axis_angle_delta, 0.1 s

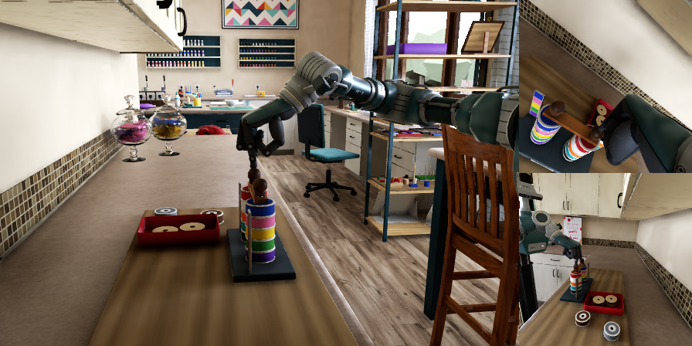R 571 -117 189, 14 9 -99, 93 33 16, 0, tips 21 44 81, 17 47 124, 6 44 75, -10 40 67, -22 39 59. Base. Camera 373 745 366, 21 -95 -22, -98 -21 0

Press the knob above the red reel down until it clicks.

position: -0.2 -0.1 -0.6; rotation: -0.43 0.90 0.04 1.6; thumb: 0.0 0.0 0.0; index: 0.0 0.0 0.0; middle: 0.0 0.0 0.0; ring: 0.0 -0.1 0.0; little: 0.0 0.0 0.0
